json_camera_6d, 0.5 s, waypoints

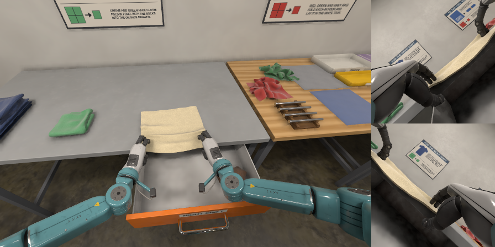R 70 89 658, -19 -1 98, -19 -98 -5, 43, tips 15 19 125, 21 77 126, 4 77 126. L -158 106 642, 5 -3 100, -5 100 4, 43, tips 15 -19 124, 21 -77 125, 4 -77 125. Base. Head -6 46. Camera 1347, 0 -70 -72
{"right": {"position": [0.070, 0.089, 0.658], "rotation": [-0.962, 0.195, -0.188, -0.189, -0.981, -0.052], "gripper": 0.043, "thumb": [0.015, 0.019, 0.125], "index": [0.021, 0.077, 0.126], "middle": [0.004, 0.077, 0.126]}, "left": {"position": [-0.158, 0.106, 0.642], "rotation": [0.997, 0.050, -0.050, -0.048, 0.998, 0.037], "gripper": 0.043, "thumb": [0.015, -0.019, 0.124], "index": [0.021, -0.077, 0.125], "middle": [0.004, -0.077, 0.125]}, "base": [0.000, 0.000, 0.000], "head": [-0.101, 0.799]}

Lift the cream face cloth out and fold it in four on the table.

{"right": {"position": [0.069, 0.087, 0.651], "rotation": [-0.962, 0.195, -0.189, -0.190, -0.981, -0.047], "gripper": 0.026, "thumb": [0.015, 0.027, 0.124], "index": [0.021, 0.065, 0.125], "middle": [0.004, 0.067, 0.125]}, "left": {"position": [-0.157, 0.104, 0.634], "rotation": [0.997, 0.049, -0.051, -0.048, 0.998, 0.034], "gripper": 0.027, "thumb": [0.015, -0.026, 0.124], "index": [0.021, -0.067, 0.126], "middle": [0.004, -0.068, 0.126]}, "base": [0.000, 0.000, 0.000], "head": [-0.102, 0.801]}
